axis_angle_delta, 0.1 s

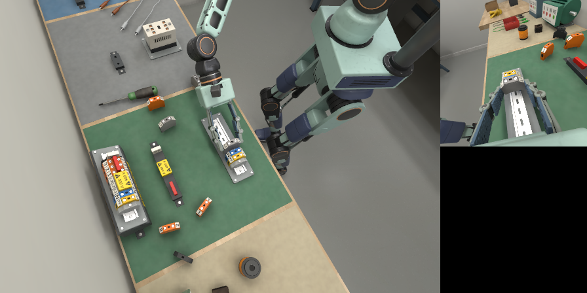R 410 275 68, -28 73 -62, 94 35 0, 54. Base. Camera 533 599 803, -12 -38 -92, -99 9 9

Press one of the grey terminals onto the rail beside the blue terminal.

position: -0.3 0.3 -1.1; rotation: -0.72 0.18 0.67 0.6; gripper: 4.3
